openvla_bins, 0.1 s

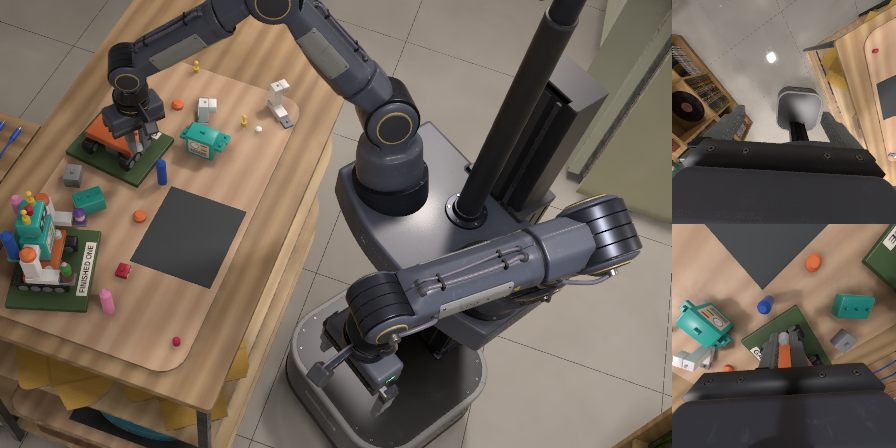R -407 -164 1573, -13 54 83, -79 45 -41, 14. L 24 221 1117, -13 54 83, -60 -71 36, 110. Base. Camera 2237, 13 -54 -83

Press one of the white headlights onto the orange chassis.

125 118 135 128 129 130 0 128 128 128 128 128 128 255 128 128 128
